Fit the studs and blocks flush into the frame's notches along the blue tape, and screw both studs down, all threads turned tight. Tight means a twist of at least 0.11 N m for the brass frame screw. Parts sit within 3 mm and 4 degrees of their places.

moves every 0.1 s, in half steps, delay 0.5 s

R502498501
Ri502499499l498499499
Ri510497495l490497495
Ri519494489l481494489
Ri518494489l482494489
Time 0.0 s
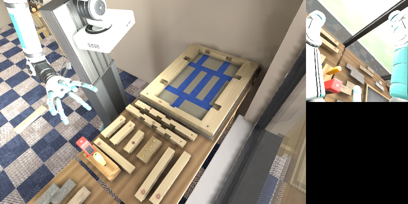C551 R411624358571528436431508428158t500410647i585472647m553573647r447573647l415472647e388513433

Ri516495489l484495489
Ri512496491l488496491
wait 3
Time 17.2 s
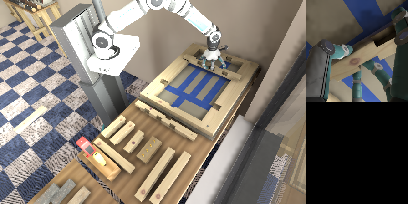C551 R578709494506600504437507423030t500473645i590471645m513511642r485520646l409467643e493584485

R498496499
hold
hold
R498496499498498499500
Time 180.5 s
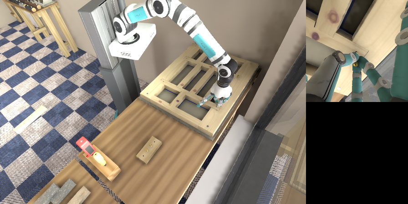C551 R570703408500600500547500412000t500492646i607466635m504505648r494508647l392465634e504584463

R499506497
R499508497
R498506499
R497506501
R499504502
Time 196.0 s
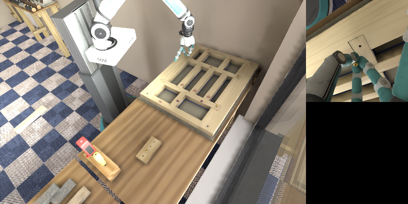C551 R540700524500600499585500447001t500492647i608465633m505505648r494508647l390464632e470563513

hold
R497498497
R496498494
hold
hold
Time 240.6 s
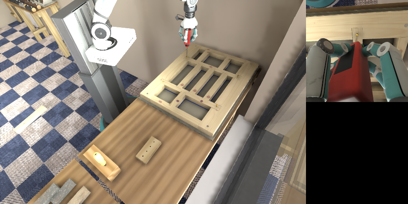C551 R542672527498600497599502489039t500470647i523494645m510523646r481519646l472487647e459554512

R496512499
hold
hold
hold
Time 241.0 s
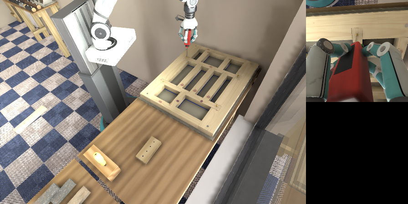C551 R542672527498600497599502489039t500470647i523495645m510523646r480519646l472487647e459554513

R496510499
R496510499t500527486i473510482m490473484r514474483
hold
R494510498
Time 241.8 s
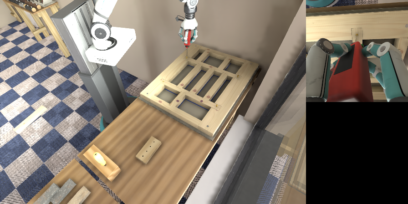C551 R542673527498600497599502489039t500470647i523495645m510523645r480519646l472487647e460554513

hold
Rm491473485
R496508499
hold
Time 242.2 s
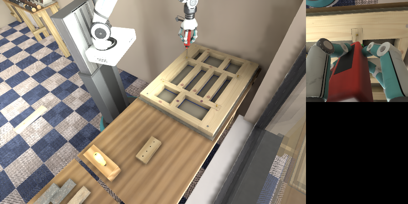C551 R542673527498600497599502489039t500470647i523495645m510523645r480519646l472487647e460554513

R494508498
hold
R496508499
R496508499
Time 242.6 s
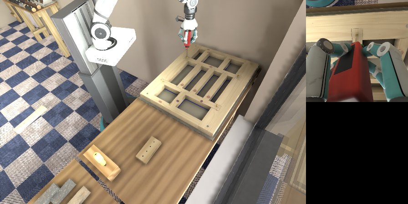C551 R542674527498600497599502489039t500470647i523495645m510523646r480519646l472487647e460555513

hold
hold
R496508499
hold
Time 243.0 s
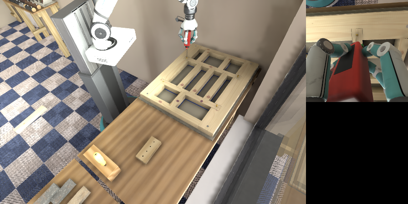C551 R542674527498600497599502489039t500470647i523495645m510523646r480519646l472487647e460555513

R494508498t500527485i472510481m492473485r513475483
hold
hold
R496508499
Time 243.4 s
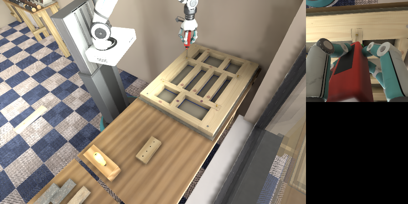C551 R542674527498600497599502489039t500470647i523495645m510523646r480519646l472487647e460555513

hold
hold
hold
R494508498
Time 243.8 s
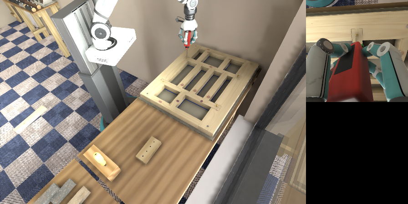C551 R542675527498600497599502489039t500470647i523495645m510523646r480519646l472487647e461555513

hold
hold
R496508499m493473485r513475484
hold
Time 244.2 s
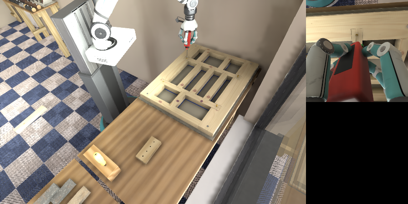C551 R542675527498600497599502489039t500470647i523495645m510523646r480519646l472487647e461555513

Rr512474484l535507479
hold
R496510499
Ri472513481m489476486r509472484l535504480
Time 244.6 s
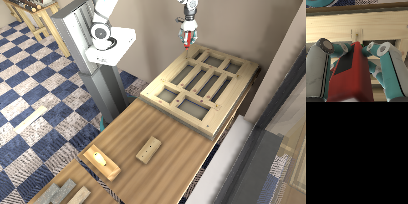C551 R542675527498600497599502489039t500470647i523494645m511522646r480519646l472487647e461555513

Rm487477486r507471484l535502480
Ri472516481m485478486r505470484l535500480
hold
hold
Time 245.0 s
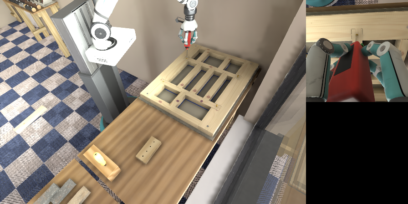C551 R542675527498600497600502490039t500470647i524493645m513521646r482520646l472489646e461555513

Ri472516480m485478486r504470484l535499480
hold
hold
R494500498
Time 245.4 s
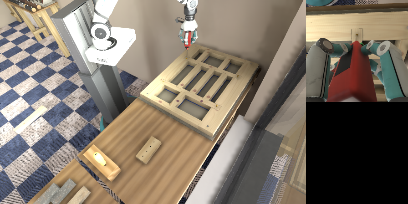C551 R542675527498600497600502491038t500470647i524492645m515520646r485521646l473490646e461555513

R494490498500502500500i472516480m485478486l535499480
R494488498500490500500
R494486498500478500500
R494486498500470500500
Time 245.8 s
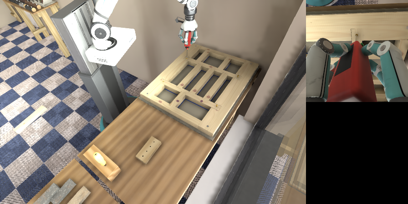C551 R542675527498600497600502491038t500470647i524493645m514521646r484521646l473489646e461555513

R496484499500466500500
R498484499500466500500i474512481m492476486r511474484l536504479
R497488501500470500500i476508484m496474488r514476485l536507479
R496498500500482500500i477505485m499473488r517478485l536510479
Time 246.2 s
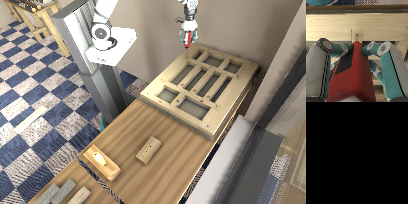C551 R542675527498600497600502496039t500470647i524494645m513522646r482520646l473488646e460555513

Rt500528485i477504486l536511479
Ri477503485m500473488r517478485
hold
R498494499i476503485r517478485l536511479
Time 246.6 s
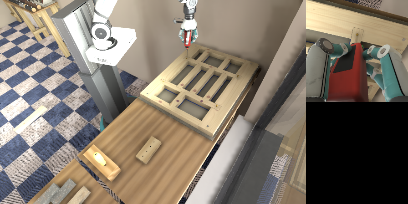C551 R542673527499600497598502520040t500470647i520501643m504524645r474515646l471482647e459554513

R498484499
R500472494i475502485m500473488r517478485l535512479
R511462470
R527460444i475501485m499473488l535512479
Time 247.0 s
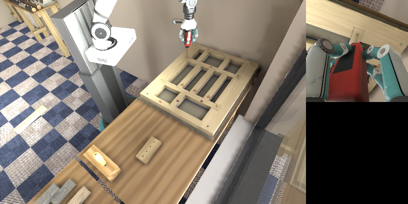C551 R542674527499600497596502528040t500470647i520500644m505524645r476516646l471484647e459554513

R542466422i474501484l536512478
R548476407502498501500
R550482401
R552484402501500498500
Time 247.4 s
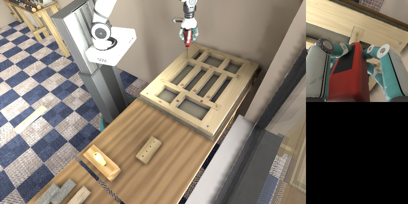C551 R542671527499600496596502528040t500470647i521499644m507524645r477517646l471485647e458553512

R552488402
R550490401501500498500i473501483m497473487l535511478
R550492401
R552494400501500498500
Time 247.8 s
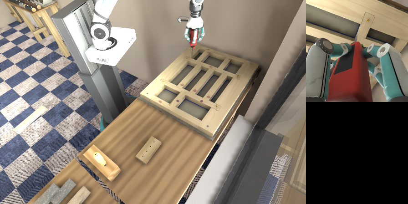C551 R550665511499600497596502529039t500470647i522497645m509523646r479519646l472486647e461554506

R552494400
R550496401501500498500
R546496410
R539496423i472501483m496474487r514477485
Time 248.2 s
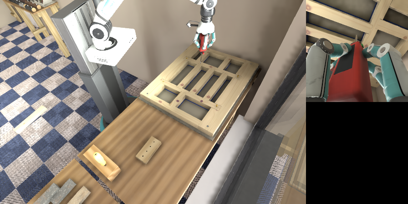C551 R562663490499600498596501529039t500470647i522497645m510523646r479519646l472486647e468561498

R527496444501500498500
R515496465
R506494483
hold
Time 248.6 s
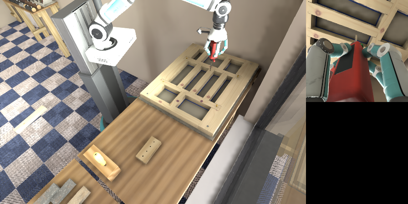C551 R573662469499600499596501529039t500470647i523496645m511522646r480519646l472487647e477572488

hold
Ri471500483m495475487r512476485
hold
B506504500
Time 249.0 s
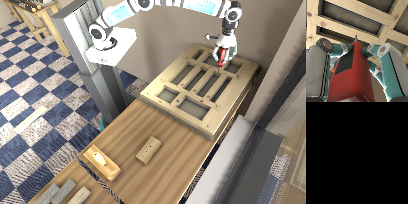C551 R580662456500600500596500529039t500470647i523496645m511522646r481519646l472487647e483583482

B516512500
B526520500
Rm495476488 B534526500
B539530500
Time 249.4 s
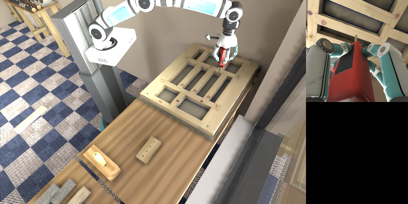C551 R581662456500600500596500529039t500470647i523496645m511522646r481519646l472487647e483584482

R497496501 B540531501
B538529501
B532524500
B523517500
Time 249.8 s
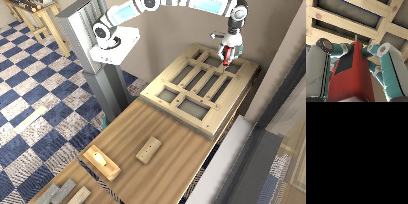C551 R587662457500600500596500529039t500469647i523496645m511522646r481519646l472487647e490584484

B512509500
hold
hold
hold
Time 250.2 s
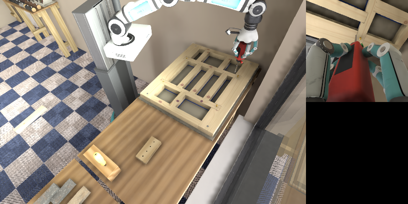C551 R611663464500600500596500529039t500470647i523496645m511522646r481519646l472487647e511584490

Rt500528484i471499483m495477488r511476485
hold
hold
hold
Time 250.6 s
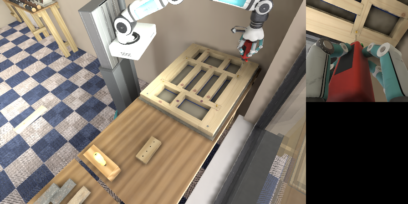C551 R616662465500600500596500529039t500470647i523496645m511522646r481519646l472487647e518583492

hold
hold
Ri471498483m494478489r510476486l535509479
R496502499
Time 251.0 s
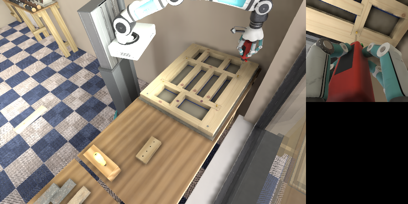C551 R616662465500600500596500529039t500469647i523496645m511522646r481519646l472487647e518584492

R497514497
R497524497
R496526499500502500500
R496518499
R496506499
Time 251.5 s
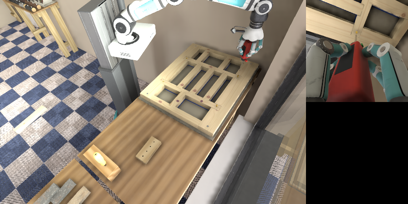C551 R616662465500600500596500529039t500469647i523495645m511522646r481519646l472487647e518584492

hold
hold
hold
hold
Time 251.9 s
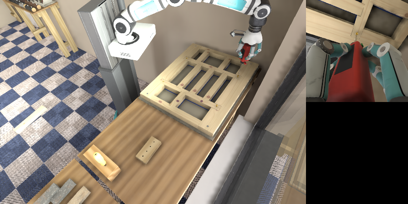C551 R616667465500600500596500529039t500469647i523495645m511522646r480519646l472487647e519585491

hold
R496494500
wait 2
Ri471497484m494479490
hold
R499498502
R502502507497500501500
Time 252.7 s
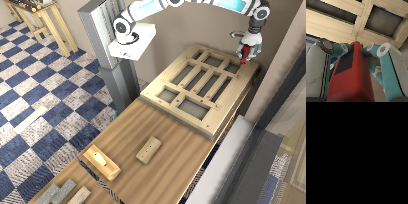C551 R616669465500600500596500528039t500469647i523495645m511522646r480519646l472487647e519585491

R502504507496500500500
R499504504
R496504499
R497506497
R496506499m494480490r510476486l534508480
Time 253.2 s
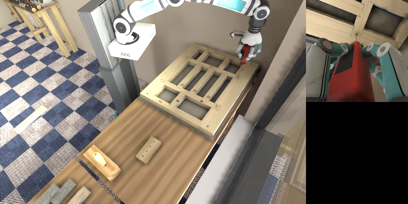C551 R616669466500600500596500528039t500469647i523495645m511522646r480519646l472487647e519586491

R496506499
R496506499
R496508499
R496510499
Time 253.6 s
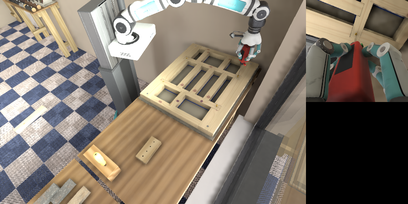C551 R617671466500600498596501528039t500469647i523495645m511522646r480519646l472487647e520586492

hold
hold
R496510500
hold
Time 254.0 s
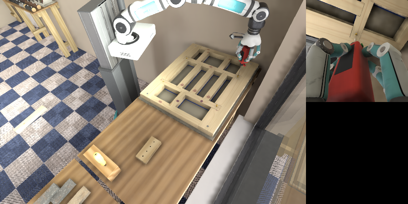C551 R617672466500600498596501528039t500469647i523495645m511522646r480519646l472487647e520587492

R496510499
R496510499
hold
hold
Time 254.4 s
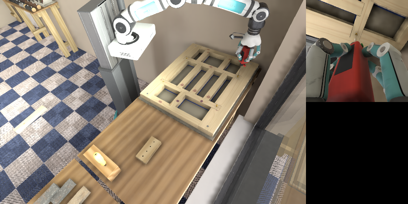C551 R617672466500600498596501528039t500469647i523495645m511522646r480519646l472487647e520588492

R494510498
hold
hold
R496510500
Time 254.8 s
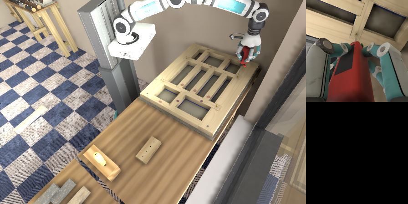C551 R617673466500600498596501528039t500469646i523495645m511522646r480519646l472487647e520588492

hold
hold
R496510499
hold
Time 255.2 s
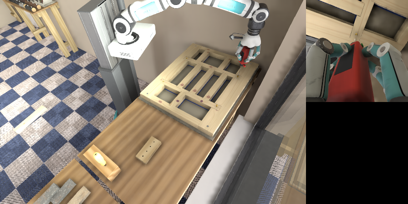C551 R617673466500600498596501528039t500469646i523495645m511522646r480519646l472487647e520588492

hold
hold
R496510500
hold
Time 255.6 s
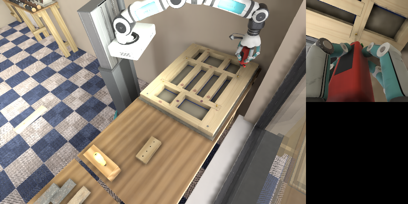C551 R617673466500600498596501528039t500469646i523495645m511522646r480519646l472487647e520588492

hold
R494510498
hold
hold
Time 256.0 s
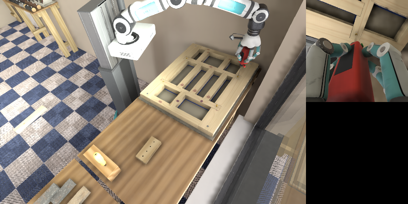C551 R617673466500600498596501528039t500469646i523495645m511522646r480519646l472487647e521588492

hold
R496508499
R496508499
R496508499
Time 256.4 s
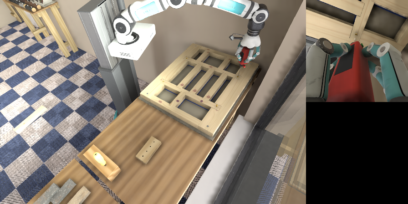C551 R617674466500600498596501528039t500469646i523495645m511522646r480519646l472487647e521588492

R496508500
R496508500
R496508499r510477486l535507480
R496508499
